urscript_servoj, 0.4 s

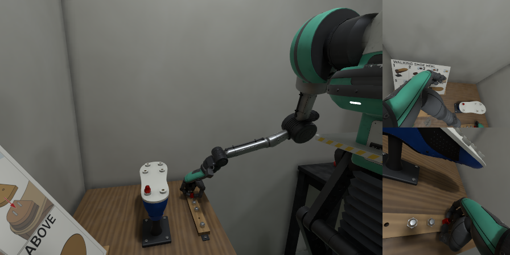R joints -21 21 7 93 1 -42 36, 343 -410 18, -1 0 -100, 86 -50 -1, 5, tips 18 32 107, 18 60 108, 7 44 65, -10 41 58, -22 41 53. L joints 71 18 -25 100 57 -106 85, 498 30 646, -4 -73 -68, -93 -22 29, 96, tips 15 12 123, 21 -106 124, 4 -106 125, -13 -107 122, -28 -104 102. Torso joints 428. Base. Camera 514 262 494, -23 -94 -24, -97 23 2
servoj([-0.3650, 0.3594, 0.1272, 1.6188, 0.0233, -0.7319, 0.6279]) # right
rq_move(242) # right
set_thumb([0.018, 0.032, 0.107]) # right
set_index([0.018, 0.060, 0.108]) # right
set_middle([0.007, 0.044, 0.065]) # right
set_ring([-0.010, 0.041, 0.058]) # right
set_little([-0.022, 0.041, 0.053]) # right
servoj([1.2328, 0.3129, -0.4367, 1.7388, 0.9901, -1.8415, 1.4897]) # left
rq_move(0) # left
set_thumb([0.015, 0.012, 0.123]) # left
set_index([0.021, -0.106, 0.124]) # left
set_middle([0.004, -0.106, 0.125]) # left
set_ring([-0.013, -0.107, 0.122]) # left
set_little([-0.028, -0.104, 0.102]) # left
set_torso([0.428])
set_base([0.000, 0.000, 0.0000])

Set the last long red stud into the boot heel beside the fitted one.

servoj([-0.4445, 0.4460, 0.1693, 1.8231, 0.1447, -0.8530, 0.5727]) # right
rq_move(255) # right
set_thumb([0.018, 0.035, 0.105]) # right
set_index([0.019, 0.055, 0.106]) # right
set_middle([0.007, 0.045, 0.064]) # right
set_little([-0.021, 0.041, 0.052]) # right
servoj([1.2330, 0.3122, -0.4376, 1.7386, 0.9894, -1.8413, 1.4903]) # left
